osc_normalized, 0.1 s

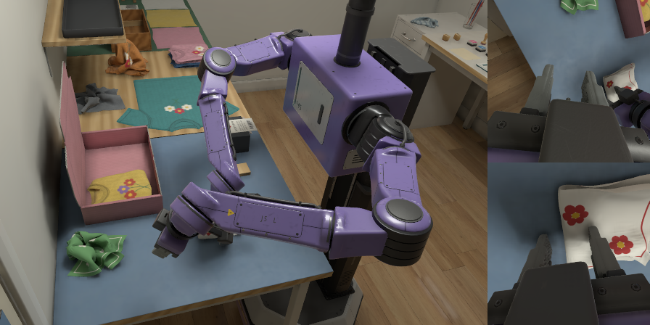R 401 125 17, -1 -7 -100, 1 -100 7, 51. L 572 263 197, 24 -43 -87, -57 -79 23, 40. Base. Camera 631 825 896, -28 -71 -64, -95 31 7

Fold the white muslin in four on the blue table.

[0.000, 0.000, 0.000, 0.000, 0.000, 0.000, -0.09, 0.000, 0.000, 0.000, 0.000, 0.000, 0.000, 0.15, 0.000, 0.000, 0.000]
